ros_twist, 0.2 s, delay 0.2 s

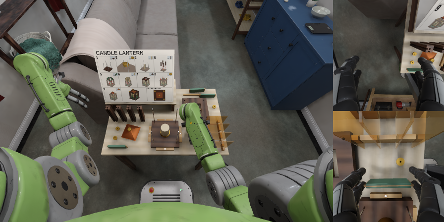R 424 -159 859, 1 -22 -97, -100 -1 0, 98, tips 19 -59 149, 18 55 149, -18 64 148, -18 -64 148. L 508 480 1046, 0 0 -100, 0 -100 0, 126, tips 18 74 147, 18 -74 147, -18 -74 147, -18 74 147. Base. Camera 100 1 1671, 50 0 -87, 0 -100 0

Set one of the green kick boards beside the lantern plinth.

right_twist: {linear: {x: 0.005, y: 0.002, z: -0.051}, angular: {x: 0.00, y: 0.02, z: 0.00}}
right_gripper: {position: 0.098}
right_thumb: {thumb_x: 0.000, thumb_y: 0.000, thumb_z: 0.000}
right_index: {index_x: 0.000, index_y: 0.000, index_z: 0.000}
right_middle: {middle_x: 0.000, middle_y: 0.000, middle_z: 0.000}
right_ring: {ring_x: 0.000, ring_y: 0.000, ring_z: 0.000}
left_twist: {linear: {x: 0.000, y: 0.000, z: 0.000}, angular: {x: 0.00, y: 0.00, z: 0.00}}
left_gripper: {position: 0.126}
left_thumb: {thumb_x: 0.000, thumb_y: 0.000, thumb_z: 0.000}
left_index: {index_x: 0.000, index_y: 0.000, index_z: 0.000}
left_middle: {middle_x: 0.000, middle_y: 0.000, middle_z: 0.000}
left_ring: {ring_x: 0.000, ring_y: 0.000, ring_z: 0.000}
cmd_vel: {linear: {x: 0.000, y: 0.000}, angular: {z: 0.00}}
